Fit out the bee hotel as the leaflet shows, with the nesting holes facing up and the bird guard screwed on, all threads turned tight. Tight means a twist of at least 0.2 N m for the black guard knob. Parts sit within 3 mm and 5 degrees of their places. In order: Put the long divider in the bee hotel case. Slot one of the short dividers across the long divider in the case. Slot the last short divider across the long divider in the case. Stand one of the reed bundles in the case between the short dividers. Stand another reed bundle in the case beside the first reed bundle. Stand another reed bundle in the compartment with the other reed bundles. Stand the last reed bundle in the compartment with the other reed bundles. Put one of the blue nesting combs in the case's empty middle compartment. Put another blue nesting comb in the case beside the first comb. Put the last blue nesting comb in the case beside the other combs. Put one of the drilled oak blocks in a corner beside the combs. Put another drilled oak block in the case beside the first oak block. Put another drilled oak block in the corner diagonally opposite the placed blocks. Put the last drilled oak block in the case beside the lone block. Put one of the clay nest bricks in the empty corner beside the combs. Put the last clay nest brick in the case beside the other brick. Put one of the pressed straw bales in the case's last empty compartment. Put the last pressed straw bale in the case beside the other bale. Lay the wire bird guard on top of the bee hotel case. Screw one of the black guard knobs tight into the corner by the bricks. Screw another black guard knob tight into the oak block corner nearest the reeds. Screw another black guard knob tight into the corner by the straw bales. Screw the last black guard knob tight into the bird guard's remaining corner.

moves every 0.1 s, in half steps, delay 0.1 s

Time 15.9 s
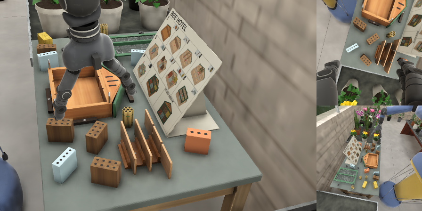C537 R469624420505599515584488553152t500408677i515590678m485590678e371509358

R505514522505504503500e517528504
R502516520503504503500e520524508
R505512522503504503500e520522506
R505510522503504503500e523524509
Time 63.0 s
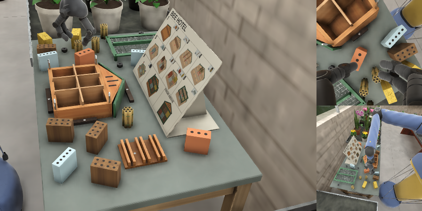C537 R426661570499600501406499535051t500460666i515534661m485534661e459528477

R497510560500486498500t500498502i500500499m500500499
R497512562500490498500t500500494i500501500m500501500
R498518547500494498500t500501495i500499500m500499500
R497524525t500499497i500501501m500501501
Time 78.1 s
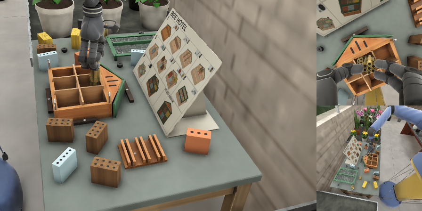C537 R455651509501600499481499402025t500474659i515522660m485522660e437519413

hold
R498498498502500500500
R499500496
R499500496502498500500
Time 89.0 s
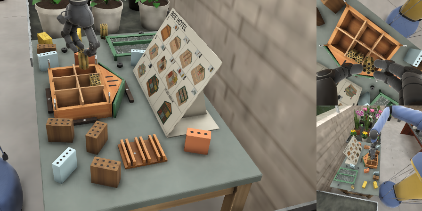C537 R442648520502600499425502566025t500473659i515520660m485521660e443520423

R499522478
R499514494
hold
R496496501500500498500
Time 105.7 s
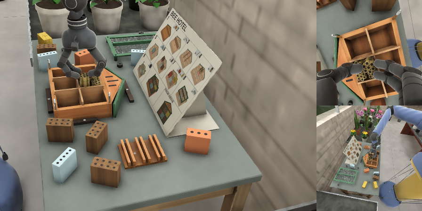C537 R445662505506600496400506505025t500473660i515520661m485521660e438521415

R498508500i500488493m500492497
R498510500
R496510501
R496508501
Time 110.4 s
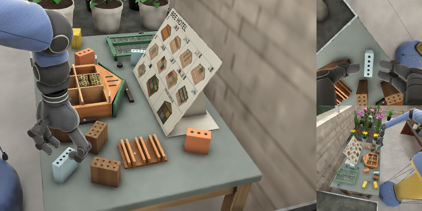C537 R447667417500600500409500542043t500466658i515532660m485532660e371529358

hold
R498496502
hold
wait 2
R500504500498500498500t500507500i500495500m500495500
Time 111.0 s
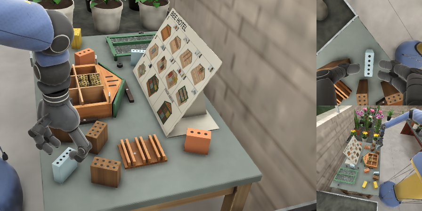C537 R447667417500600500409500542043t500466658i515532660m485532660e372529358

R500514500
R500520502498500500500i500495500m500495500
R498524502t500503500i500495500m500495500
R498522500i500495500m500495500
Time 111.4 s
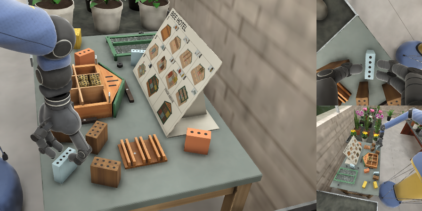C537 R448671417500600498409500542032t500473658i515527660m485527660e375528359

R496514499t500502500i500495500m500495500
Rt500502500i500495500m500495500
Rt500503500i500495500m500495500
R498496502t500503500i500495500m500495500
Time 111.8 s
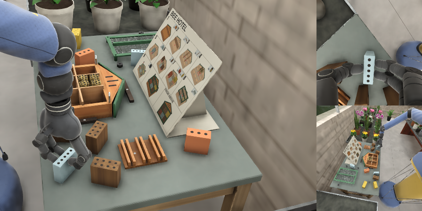C537 R447674417500600498409500542024t500475659i515521660m485521660e377528360

Rt500499500i500499500m500499500
Rt500505497i500496498m500496498
Rt500511493i500492495m500491495
R496494501t500516491i500488493m500488493
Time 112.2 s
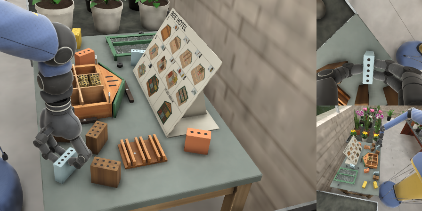C537 R448674417500600498409500542021t500476658i515519660m485519660e377528360

R496474501t500514493
R497452505t500515494i500487494m500487494
R493426514500496500500
R489408527500492500500
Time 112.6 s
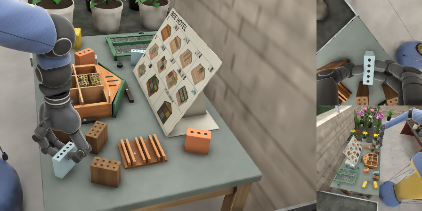C537 R447668418500600498409501541019t500478657i515519659m485519659e374528359

R484408549500488500500
R480420568498486500500
R475440585498482500500
R472460598498476502500
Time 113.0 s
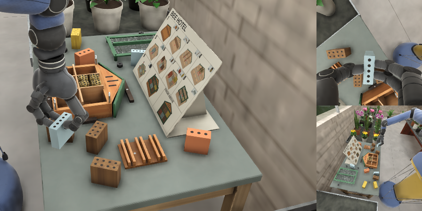C537 R444649429502600498405502533019t500478657i515519659m485519660e370527358

R467478605500470502500
R468488607500468500500
R466494608500466498500
R468496605502466500500
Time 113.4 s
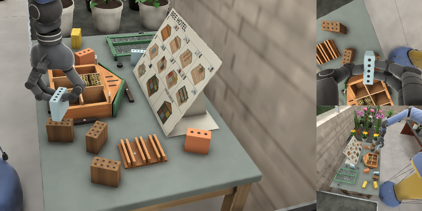C537 R438646451503600498401503511019t500478657i515519659m485519660e383526363

R468496605502468500500
R468496605502468500500
R468498605502470500500e585492561
R468498605500474500500e589492571
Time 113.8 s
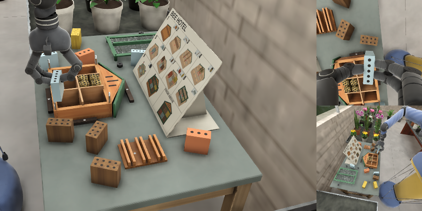C537 R431646474504600499401504486019t500478657i515519659m485519660e400525374

R470502607500478498500e593496580
R469510601502484500500e583504582
R473518586502488500500
R478524566502492500500
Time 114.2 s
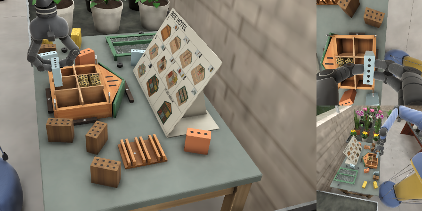C537 R425648496505600500404504472019t500478657i515519659m485519660e422524393

R484530540500494500500
R491530514500498500500
R495516503
hold
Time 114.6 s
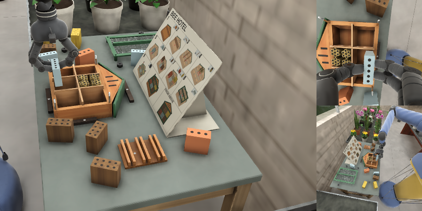C537 R423655503505600500405504469019t500478657i515519659m485519660e431527404

R498498500
hold
hold
hold
R498498500500500502500
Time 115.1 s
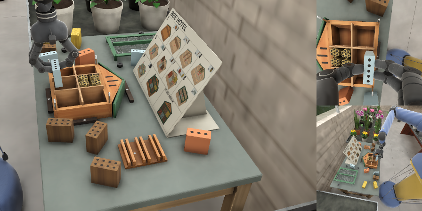C537 R423655503505600500405505469019t500478657i515519659m485519660e431527404

R500500500
R500500500499500504500
R500500500499500506500
R500502502
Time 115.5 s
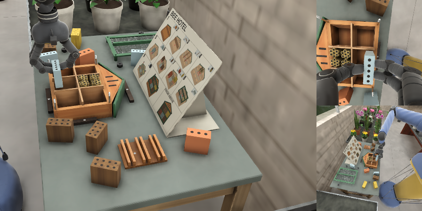C537 R423655503503600500405503469019t500478657i515519659m485519660e431527404

R498506502
R496508501
R498508500t500513494i500486493m500486493
R498508500
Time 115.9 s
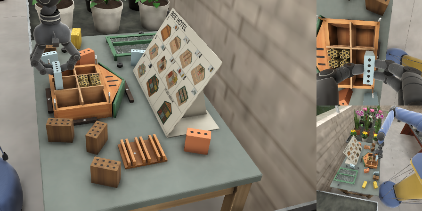C537 R423657503501600500405501469019t500478657i515519659m485519660e431528404

R496508501
R496508501
R498510500
R498510500
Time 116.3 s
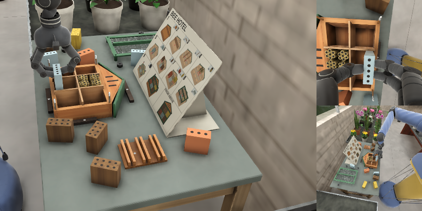C537 R423660503501600500405501469019t500478658i515519659m485519660e431529404

R496508501
R496506501
R496508501
R496508501
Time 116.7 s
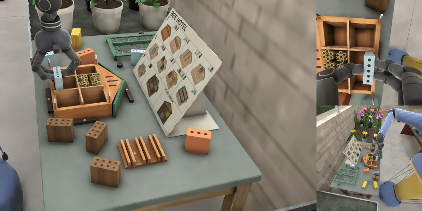C537 R423662502501600500405501469019t500478658i515519659m485519660e431530405

R496508501
R496508501
R496508501
R498508500
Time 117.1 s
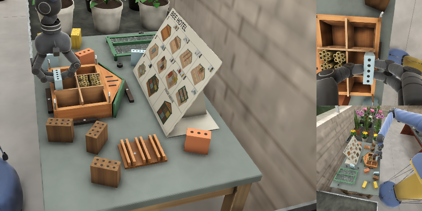C537 R423665502501600500405501469019t500478658i515519659m485519660e432532405

R498508500
R496508501
R496508501
R496508501
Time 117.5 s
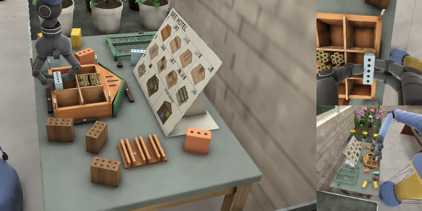C537 R423667502501600500405501469019t500478658i515519659m485519660e432533406

R496508501
R498508500
R498508500e501498504
R498508500e501498504
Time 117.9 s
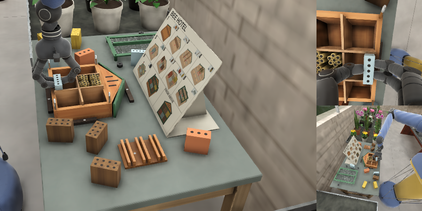C537 R423670502501600500405501469019t500478658i515519659m485519660e432534406

R498508502e498504498
R498506500e496504499
R498506500e495506497
hold
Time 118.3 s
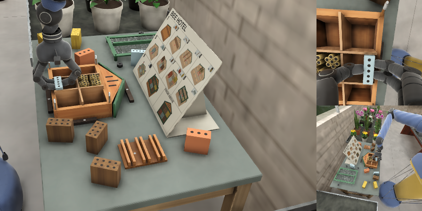C537 R423672502501600500405501469019t500478658i515519659m485519660e433534407

R496496501
hold
hold
hold
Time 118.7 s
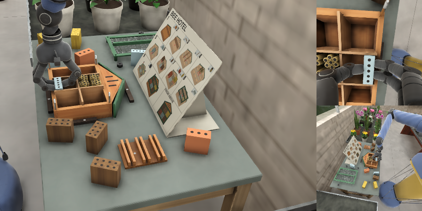C537 R423672502501600500405501469019t500478658i515519659m485519660e433535407

R498498500t500509497i500491496m500490496
R498500500t500502499i500498499m500497499
R498498500498500500500t500499500i500501500m500501500
Rt500498500i500502500m500502500
Rt500497500i500503500m500503500
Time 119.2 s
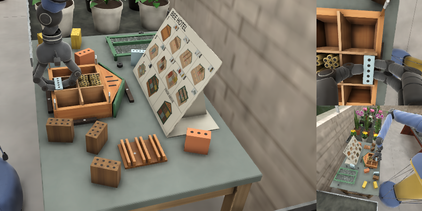C537 R423673502501600500405500469021t500476658i515520660m485520660e433535408

R496492501t500495500i500506500m500506500
R497474503t500495500i500507500m500507500
R502454508500502500500t500497500i500505500m500505500
R520442526500512500500t500499500i500502500m500502500
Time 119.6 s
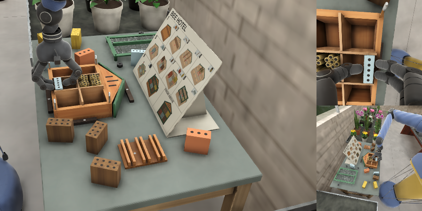C537 R423670502501600499405500469031t500472658i515525660m485525660e433534407

R541442548500524500500
R558456567500540500500e534478554
R568474577498552498500e545484566
R573484580498558498500e543496577
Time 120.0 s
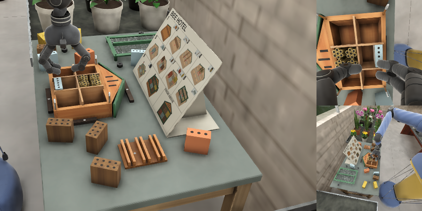C537 R431660511501600500401501486034t500471658i515527660m485527660e437529413

R573492580500562498500e538502574
R570494579500562498500e536500572
R570496579500562498500e533508575
R573494580500562498500e531506575
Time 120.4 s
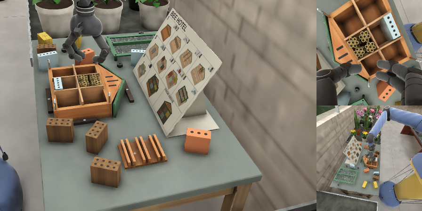C537 R447658528500600499405501531034t500471658i515527660m485527660e447528431

R570498579499562496500e529508578
R572498578499562496500e524516575
R575492580499562496500e523512577
R570496579500562498500e520512582
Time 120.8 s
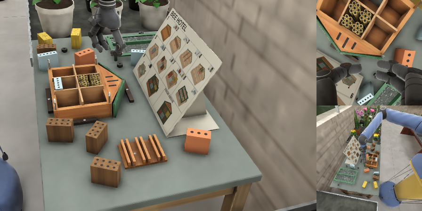C537 R463658546501600498430502571034t500471658i515527660m485527660e453530448

R570502579500562498500e518522584
R572502579499560496500e515520587
R565516574499558496500e510534584
R559518563499550496500e506528576
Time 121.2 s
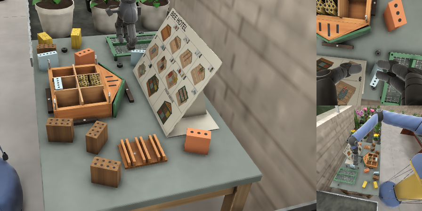C537 R479659563499600497469503595034t500471658i515527660m485527660e457533467

R543532548500536498500
R522534528502520498500
R508528509
R500516498
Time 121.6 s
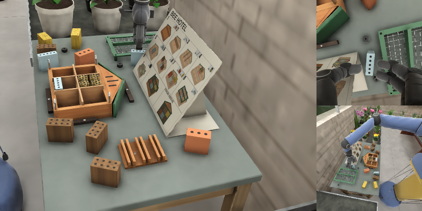C537 R489665574499600497497503600034t500471658i515527660m485527660e458539480

R496504499500500498500
hold
hold
R495502503
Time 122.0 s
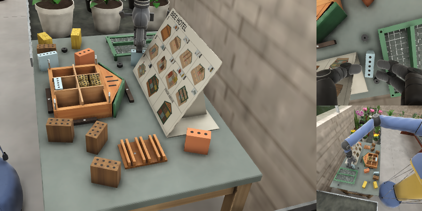C537 R489668574499600497498503600034t500471658i515527660m485527660e458540481

R492506502
R490508502
R490508502e497506507
R492512502e498506511
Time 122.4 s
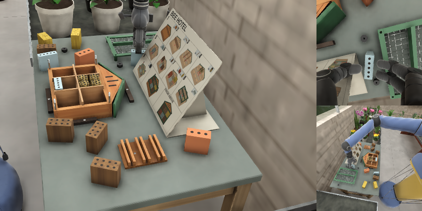C537 R488669574500600497498503600034t500471658i515527660m485527660e458541481

R496512501
R496510501
hold
hold
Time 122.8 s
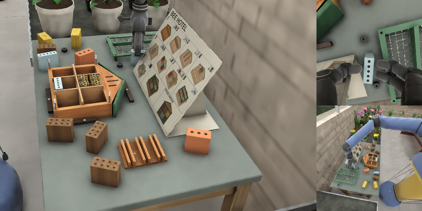C537 R488672575499600496498504600034t500471658i515527660m485527660e458542482

hold
hold
R496496501500502500500t500505501i500496500m500496500
Rt500506501i500495500m500495500
Ri500495500m500495500
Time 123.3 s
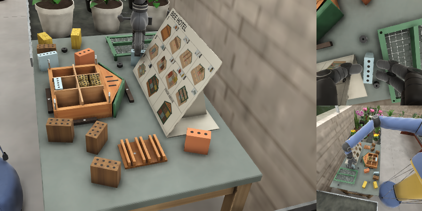C537 R488672575499600497499503600030t500473659i515526660m485526660e458542482

Rt500503500i500495500m500495500
Rt500502500i500495500m500495500
Rt500502500i500495500m500495500
Rt500503500i500495500m500495500
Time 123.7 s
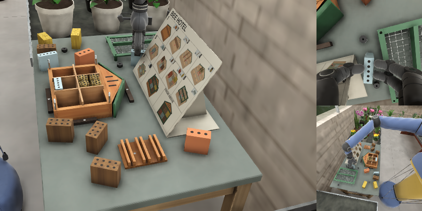C537 R488672575499600497499503600020t500477659i515520660m485520660e458542482

Rt500499500i500495500m500499500
Rt500503498i500498499m500498499
R496498499m500498498
Rt500505498i500498499m500497499
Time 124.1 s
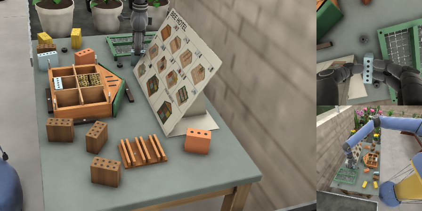C537 R488672575499600497499503600018t500477659i515517660m485518660e458542482

Rm500497499
hold
Ri500497499
hold
R498496500
R498484500
R496464501
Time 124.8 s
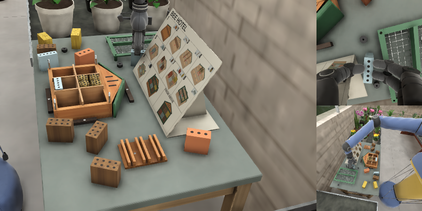C537 R488672574499600497499503600017t500478659i515517660m485518660e458542482

R491436496500492498500
R483414489500480500500t500505498i500496498m500496499
R470410476500464500500e503424467
R451424455498450500500t500506497i500495497m500495498
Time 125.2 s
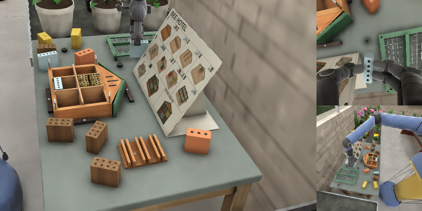C537 R486658573500600497488503599017t500478659i515518660m485518660e458535477

R435446436498442500500e494436436
R427474426498440502500t500507496i500494497m500494497e490460426
R424490422498438502500e485480423
R423498420498436502500t500508496i500493497m500493497e483490420
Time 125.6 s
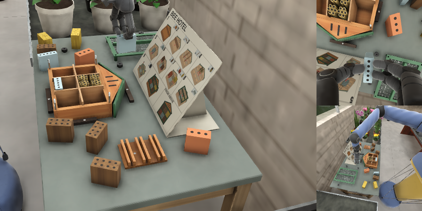C537 R473648558503600497448504585017t500478659i515517660m485517660e457521463

R425498418498436502500e479494421
R429494419498438500500t500509495i500492496e476492419
R427496418498440500500e472496418
R428494415498438502500t500510494m500492496e468494411
